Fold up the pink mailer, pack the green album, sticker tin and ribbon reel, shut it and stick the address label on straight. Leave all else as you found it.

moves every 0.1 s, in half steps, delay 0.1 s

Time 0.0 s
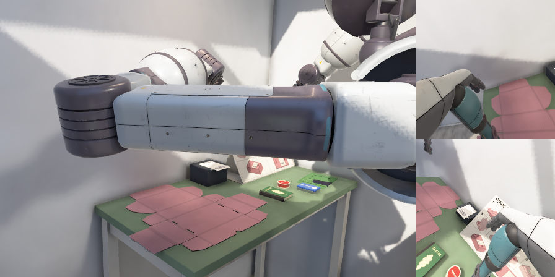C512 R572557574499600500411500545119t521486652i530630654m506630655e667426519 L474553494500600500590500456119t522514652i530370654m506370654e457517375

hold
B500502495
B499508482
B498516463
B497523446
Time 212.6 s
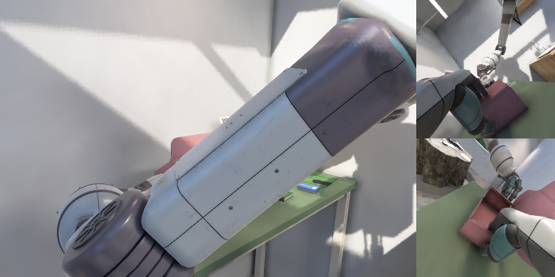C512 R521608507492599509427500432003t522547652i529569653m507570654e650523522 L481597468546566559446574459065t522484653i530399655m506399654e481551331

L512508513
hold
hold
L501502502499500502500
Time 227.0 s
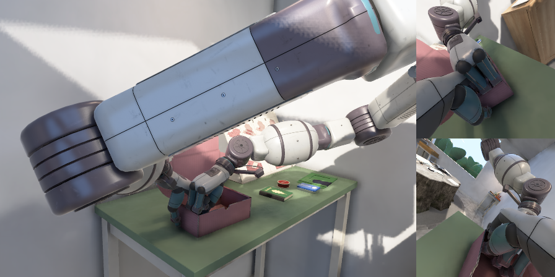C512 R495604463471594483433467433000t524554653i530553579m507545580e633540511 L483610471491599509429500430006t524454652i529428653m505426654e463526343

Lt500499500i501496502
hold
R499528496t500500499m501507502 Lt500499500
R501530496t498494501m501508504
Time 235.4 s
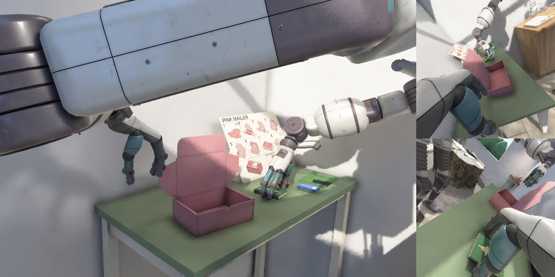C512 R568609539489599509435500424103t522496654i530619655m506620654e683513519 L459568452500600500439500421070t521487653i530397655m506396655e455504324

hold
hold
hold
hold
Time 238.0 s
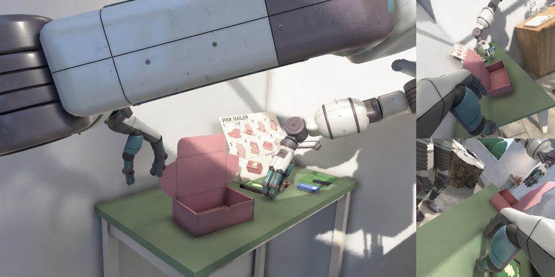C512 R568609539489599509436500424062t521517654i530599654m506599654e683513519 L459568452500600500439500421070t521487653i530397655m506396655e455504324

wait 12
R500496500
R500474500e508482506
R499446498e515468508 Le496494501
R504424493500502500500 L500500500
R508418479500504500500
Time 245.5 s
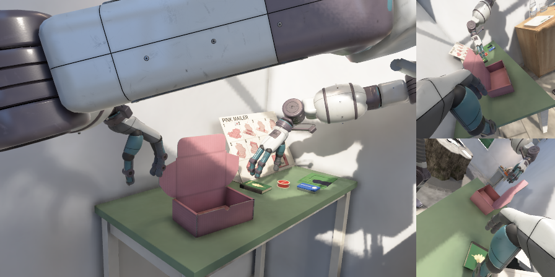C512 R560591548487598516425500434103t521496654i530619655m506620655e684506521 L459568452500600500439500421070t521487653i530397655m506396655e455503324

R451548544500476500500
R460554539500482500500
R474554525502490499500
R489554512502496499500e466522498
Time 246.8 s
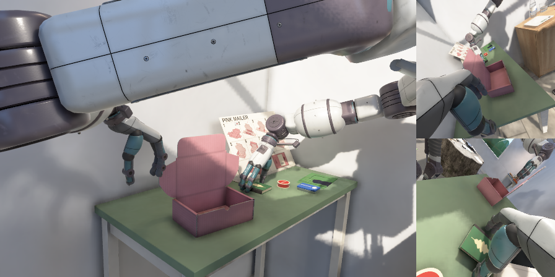C512 R550609557484598513436500423103t521496654i530619655m506620655e664519522 L459568452500600500439500421070t521487653i530397655m506396655e455503324

Rt500503500i500495500m500495500
Rt500507500i500492500m500492500
Rt500509500i500490500m500490500
Rt500509499i500489500m500489500
Rt500509499i500489500m500489500
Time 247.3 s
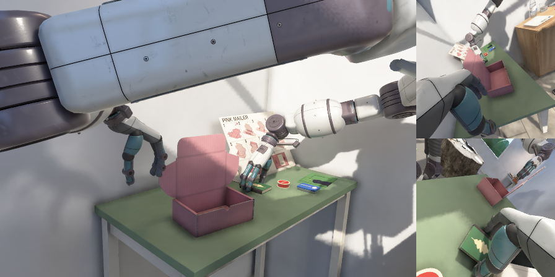C512 R550608557484598513436500423085t521505654i530610655m506610655e664519522 L459568452500600500439500421070t521487653i530397655m506396655e455503324

Rt500509500i500495500m500495500
Rt500504500i500495500m500495500
Rt500506500i500495500m500498499
Rt501520498i500486499m500492498
Rt502535495i500477497m500488498
Rt502538494i500475497m500486498
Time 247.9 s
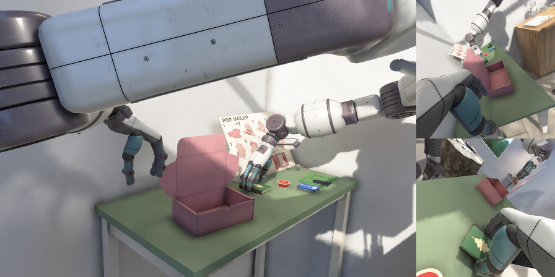C512 R550608557484598513436500423069t522512653i529603654m506602654e664519522 L459568452500600500439500421070t521487653i530397655m506396655e455503324

Ri500474497m500485498
Rt502533495i500476497m500486498
Rt502530496i500479498m500487498
Rt502528496i500481498m500489498
Rt502525497i500483498m500490498
Rt501524497i500484498
Rt501523497m500491498
Rt501522498i500485499
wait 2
Rt501523498
hold
R500498500
R501476498
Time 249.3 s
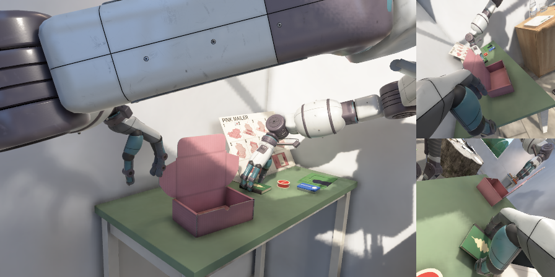C512 R550608557484598513436500423069t521512653i529602655m506601654e664519522 L459568452500600500439500421070t521487653i530397655m506396655e455503324

R505448494
R509422489
R514416477500502500500
R520422456500506500500e556454504
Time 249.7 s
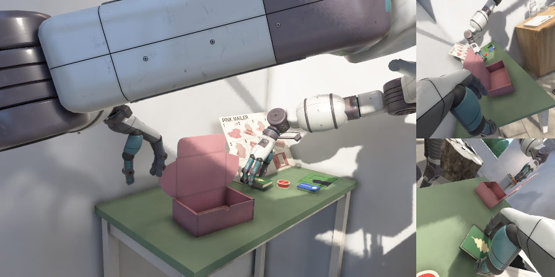C512 R551600556484598514436500423069t521512653i529602655m506601654e668515523 L459568452500600500439500421070t521487653i530397655m506396655e455503324

R523436432498508501500e565456499
R527458410498508501500e567464492
R525478398498508501500e561476488
R520486394498508501500e551480489
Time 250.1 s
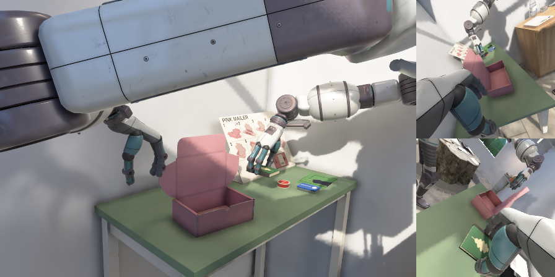C512 R556587543485598515432501426069t521512653i529602655m506601654e681506523 L459568452500600500439500421070t521487653i530397655m506396655e455503324

R513492392498508501500
R489496397498506501500
R463494405498508501500
R433498418498508501500
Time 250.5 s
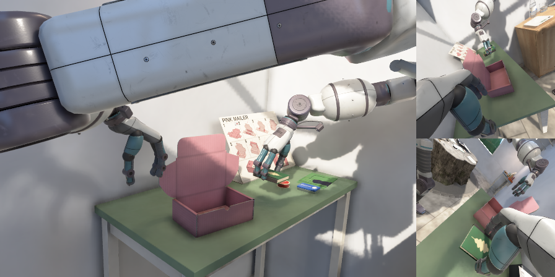C512 R558585522486598516428501430069t521512653i529602655m506601654e689503520 L460568452500600500439500421070t521487653i530397655m506396655e455503324

R416502431498508501500e433530514
R407502441498506501500
R405500443498506501500
R407502443500506500500
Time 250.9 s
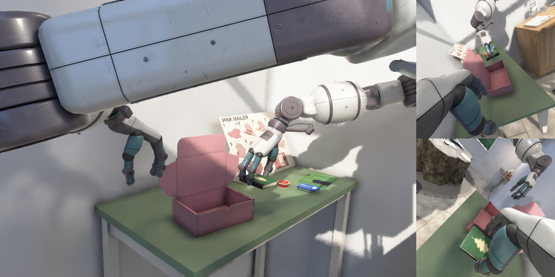C512 R542585507487598516424500435069t521512653i529602655m506601654e677509523 L459568452500600500439500421070t521487653i530397655m506396655e455503324

R409504442501508502500
R409508440501508502500
R409512440501508502500e408536494
R409518440501508502500e407534489
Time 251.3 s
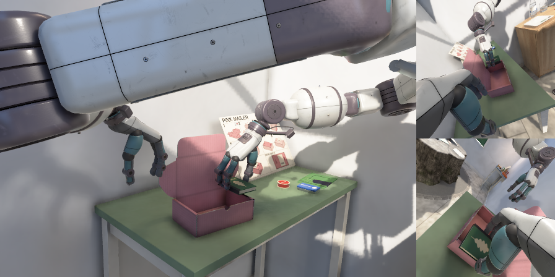C512 R523586496488598516421500439069t521512653i529602655m506601654e659518523 L459568452500600500439500421070t521487653i530397655m506396655e455503324

R416520444501508502500
R448514461
R483506484
hold
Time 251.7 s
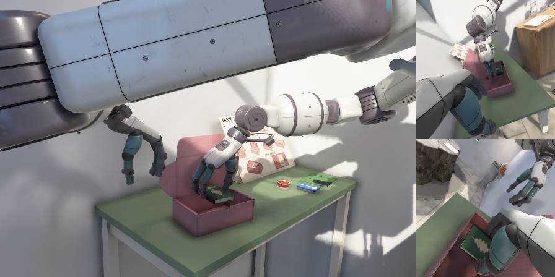C512 R507589485488598516418500443069t521512653i529602655m506601654e642524521 L459568452500600500439500421070t521487653i530397655m506396655e455503324

hold
hold
hold
R498524499
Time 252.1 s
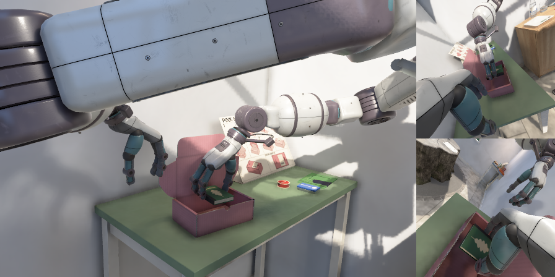C512 R507589485488598517418499443069t521512653i529602655m506601654e642524521 L460568452500600500439500421070t521487653i530397655m506396655e455503324

R498546499
R498562499
R496556501
R498552499502498499500
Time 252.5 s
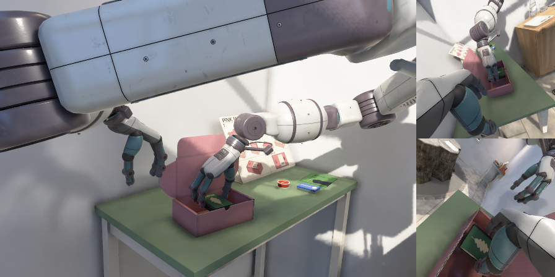C512 R507597485488598517418500443069t521512653i529602655m506601654e641528519 L459568452500600500439500421070t521487653i530397655m506396655e455503324

R499548498
R498534499
R500524500
R499512498
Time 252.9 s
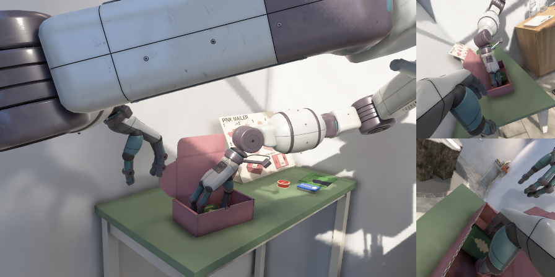C512 R506606485488598517419500442069t521512653i529602655m506601654e640531517 L459568452500600500439500421070t521487653i530397655m506396655e455503324

hold
R500500500
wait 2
Rt500512499i500492499m500496499
Rt500501500i500500501m500499500
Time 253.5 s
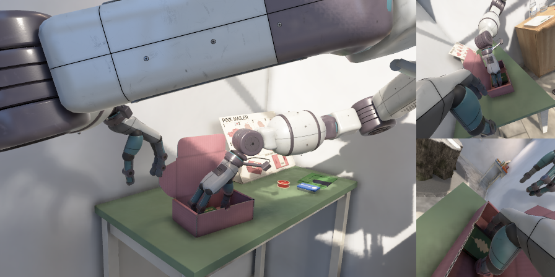C512 R506608485488598517419500442070t521511653i529602655m506601654e640532517 L459568452500600500439500421070t521487653i530397655m506396655e455503324

Rt500499500i500501500m500501500
hold
R500502500t500499500i500501500m500501500
Ri500501500m500501500
Rt500496500i500505500m500505500
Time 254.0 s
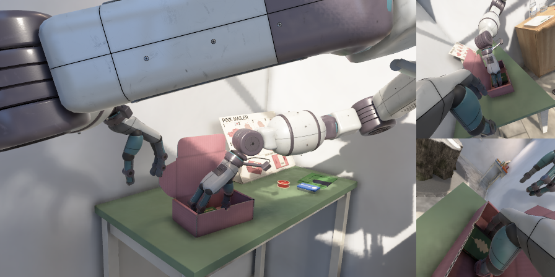C512 R506608485488598517419500442074t521509653i529603655m506603654e640532517 L459568452500600500439500421070t521487653i530397655m506396655e455503324

Rt500493500i500510500m500509500
Rt500493500i500514499m500510500
Rt500496500i501512499
Ri501504499
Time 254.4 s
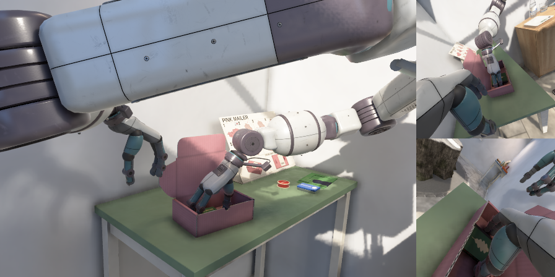C512 R506608485488598517419500442091t521502653i529615655m505612654e640532517 L459568452500600500439500421070t521487653i530397655m506396655e455503324

Ri500498500
Ri500496500
hold
R500496500
R500488500
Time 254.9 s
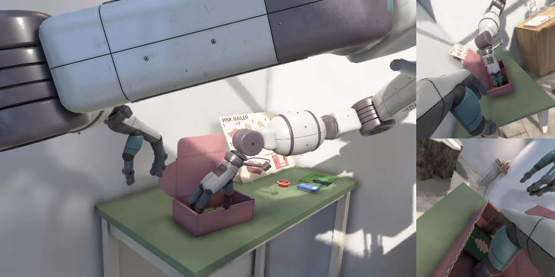C512 R506608485488598517419500442093t521501653i530615654m505614654e640532517 L459568452500600500439500421070t521487653i530397655m506396655e455503324

R501466498
R503438495
R512420498e513464521
R525418507e527458525
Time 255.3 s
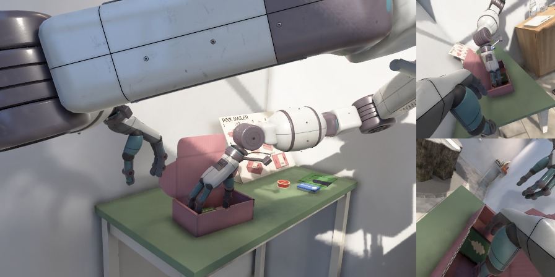C512 R506601484488598517419500442092t521501653i530615654m505614654e641530518 L459568452500600500439500421070t521487653i530397655m506396655e455503324

R544434520e544458522
R559456534e562462517
R570474545e575464513
R577486548e580466509
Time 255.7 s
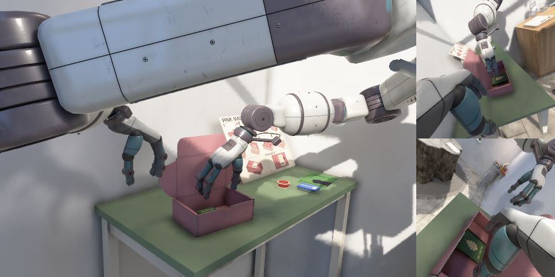C512 R514587488488598518419500442092t521501653i530615654m505614654e649522522 L459568452500600500439500421070t521487653i530397655m506396655e455503324

R580490551498498499500e581464507
R583490558498496499500e585460503
R586496564498494499500e584458500
R589498565497494497500
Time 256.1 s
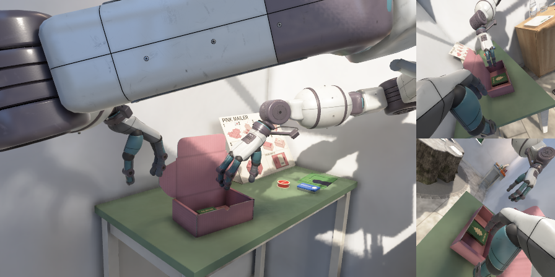C512 R530585498487598517419500441092t521501653i530615654m505614654e666514523 L459568452500600500439500421070t521487653i530397655m506396655e455503324

R589496565497492497500
R588496563497492497500
R586500564499492498500
R587500566499494496500
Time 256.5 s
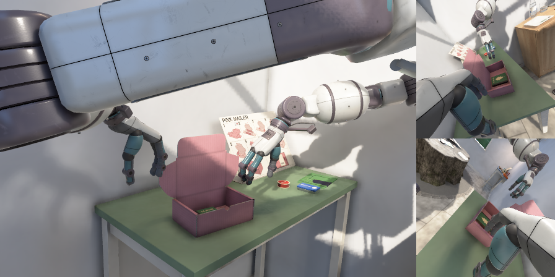C512 R549584510488598515423500436092t521501653i530615654m505614654e683506522 L459568452500600500439500421070t521487653i530397655m506396655e455503324

R587502566499492496500
R586502568497492497500
R585506566497492497500e548468487
R584506569497494497500e542468487
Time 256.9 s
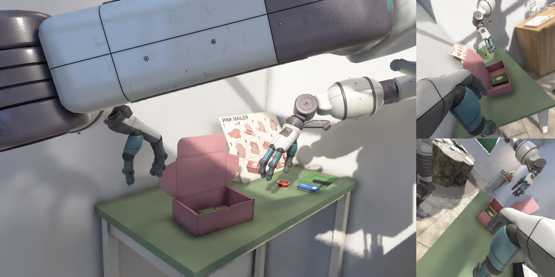C512 R566584523488598513426500432092t521501653i530615654m505614654e695500518 L459568452500600500439500421070t521487653i530397655m506396655e455503324

R584508569499494498500e538472486
R584504571499492498500
R586512568499492496500
R584518569499492496500
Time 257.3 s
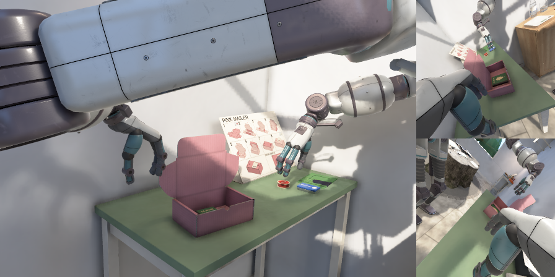C512 R584585537488599511430500429092t521501653i530615654m505614654e704494515 L459567452500600500439500421070t521487653i530397655m506396655e455503324

R577524568499492496500
R573540568497492497500
R554538553
R527522527
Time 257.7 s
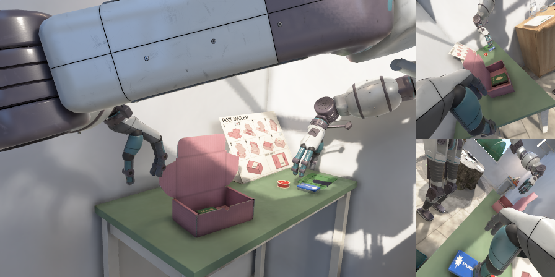C512 R600590551489599509434499425092t521501653i530615654m505614654e707494514 L459568452500600500439500421070t521487653i530397655m506396655e455503324

hold
hold
R499500498
hold
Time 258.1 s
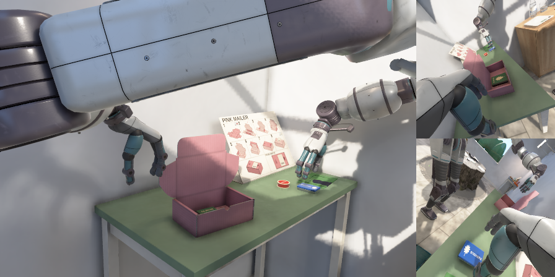C512 R604593554489599509435499424092t521501653i530615654m505614654e706494514 L459568452500600500439500421070t521487653i530397655m506396655e455503324

hold
R501526504500498500500
R502550508e481518508
R502566508500498500500
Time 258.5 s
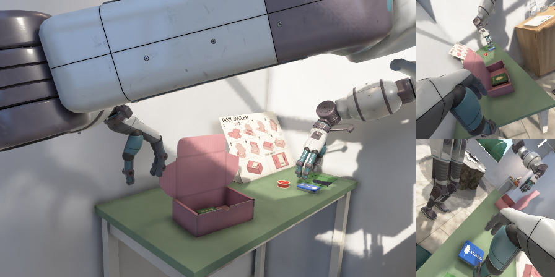C512 R604594554489599509435500424092t521501653i530615654m505614654e706495514 L459568452500600500439500421070t521487653i530397655m506396655e455503324

R500560508502498499500
R502548506
R501534502
hold
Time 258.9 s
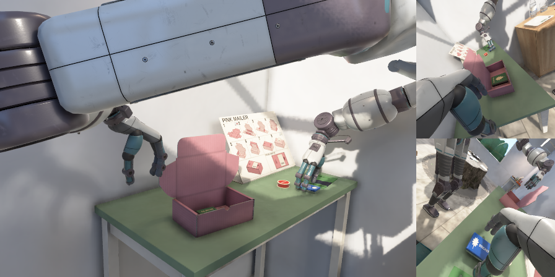C512 R604606556489599509436500423092t521501653i530615654m505614654e701501515 L459568452500600500439500421070t521487653i530397655m506396655e455503324

R501506498
hold
hold
hold
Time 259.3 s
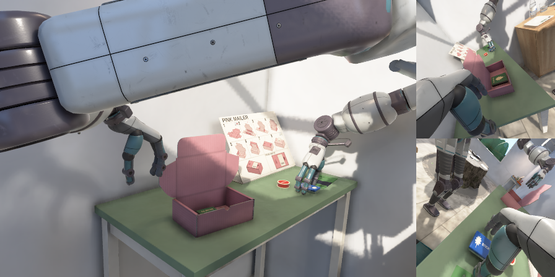C512 R604609556489599509436500423092t521501653i530615654m505614654e701502515 L459568452500600500439500421070t521487653i530397655m506396655e455503324

Rt500504500i500494500m500496500
Rt500507500i500491500m500493500
Rt500510500i500489500m500490500
Rt500511500i500489500m500490500
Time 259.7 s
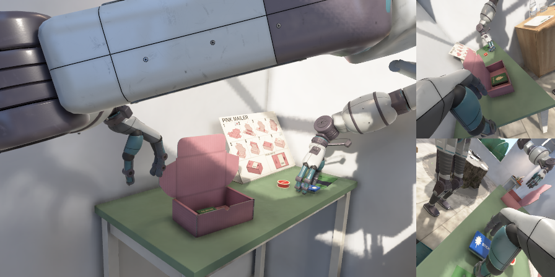C512 R604609556489599509436500423081t521506653i530607654m506609654e701502515 L459568452500600500439500421070t521487653i530397655m506396655e455503324

Rt500511500i500489500m500489500
Rt500510500i500490500m500489500
Rt500510500i500490500m500489500
Rt500509500i500496500m500495500
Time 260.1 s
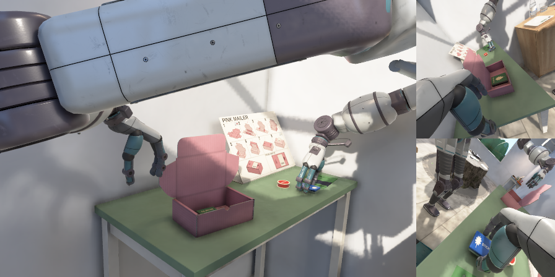C512 R604609556489599509436500423054t521519653i530594654m506595654e701502515 L459568452500600500439500421070t521487653i530397655m506396655e455503324

Rt500502500i500500501m500495500
Rt501510498i500493499m500496499
Rt502525494i500483496m501491497
Rt503536490i499476494m501488496
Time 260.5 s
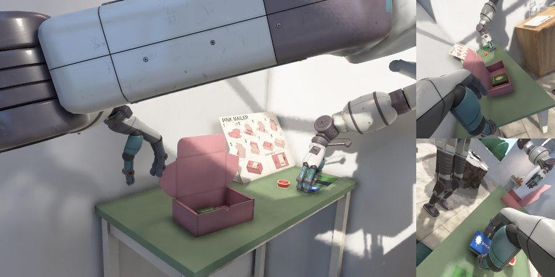C512 R604608556489599509436500423047t522523653i530591654m505591655e701501515 L459568452500600500439500421070t521487653i530397655m506396655e455503324

Rt503534491i499478494
Rt503534491i499476494m500486496
Rt502533491i500477494m500487496
Rt502531492i500478495m500488497
Rt502528493i500481496m501489497
Rt502526494i500482496m501490497
Rt501524495i500483497m500490498
Rt501523496i500484497m500491498
